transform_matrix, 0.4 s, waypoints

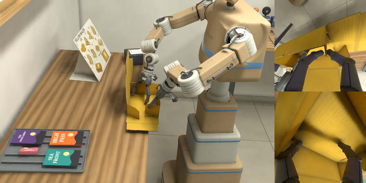R 434 -52 18, 26 18 -95, -54 84 0, 102, tips 0 -59 146, 0 59 146. L 378 86 64, 41 -32 -85, 52 85 -7, 7, tips 0 26 146, 0 2 143. Base. Camera 596 1700 1048, -7 -87 -49, -100 7 3
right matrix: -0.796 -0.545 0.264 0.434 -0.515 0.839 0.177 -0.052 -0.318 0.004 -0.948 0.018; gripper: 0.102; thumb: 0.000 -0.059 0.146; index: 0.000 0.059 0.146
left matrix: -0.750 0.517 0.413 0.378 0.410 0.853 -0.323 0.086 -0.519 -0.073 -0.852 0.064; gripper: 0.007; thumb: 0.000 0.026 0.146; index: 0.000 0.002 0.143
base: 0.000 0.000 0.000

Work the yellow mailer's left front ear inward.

right matrix: -0.792 -0.553 0.257 0.432 -0.526 0.833 0.172 -0.054 -0.309 0.002 -0.951 0.005; gripper: 0.087; thumb: 0.000 -0.052 0.147; index: 0.000 0.055 0.148
left matrix: -0.726 0.595 0.344 0.370 0.534 0.804 -0.262 0.072 -0.433 -0.006 -0.902 0.074; gripper: 0.006; thumb: 0.000 0.025 0.145
